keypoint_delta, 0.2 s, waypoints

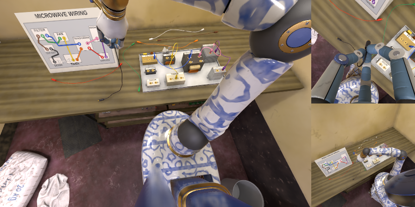R -165 326 391, -36 91 23, 90 27 34, 3, tips 0 -2 147, 17 7 144, 2 9 147. Base. Head -7 66. Camera 1455, 0 91 41, 100 0 0

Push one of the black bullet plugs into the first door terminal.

R521534515513512469523512471t500507496i496501499m504488494 B500501500 E500498
